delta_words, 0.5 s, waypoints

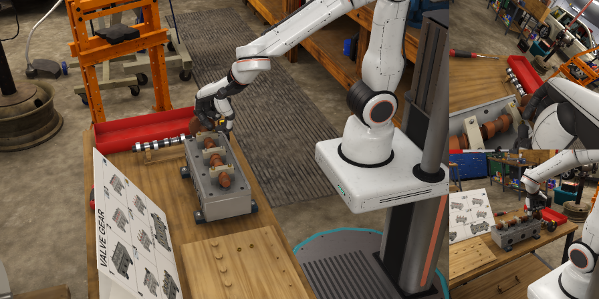R -70 805 1291, 0 100 -1, -76 1 65, 2, tips 25 50 154, 26 84 156, 9 61 105, -14 57 94, -31 55 85. Base. Camera 958, -3 56 83, 100 5 0

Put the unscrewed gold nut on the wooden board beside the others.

R down 1 near 3 tipaway 1 cw 52 close 1t500500500i500499500m500500499r500500500l501500500
